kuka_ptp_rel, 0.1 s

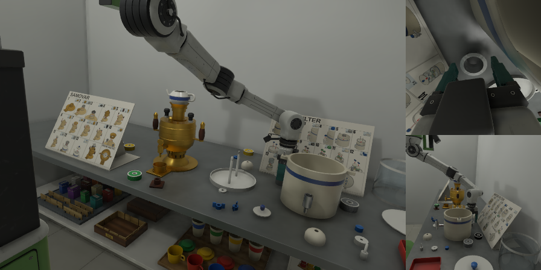R joints 4 64 96 46 -74 -68 36, 809 -322 46, -1 0 -100, -100 0 1, 76. Torso joints 512. Base. Camera -214 -447 469, 86 43 -28, 46 -88 9

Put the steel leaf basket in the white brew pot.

PTP_REL {A1 0.11, A2 -0.05, A3 -0.07, A4 -0.24, A5 -0.04, A6 0.04, A7 0.14}
GRIP(36.0)
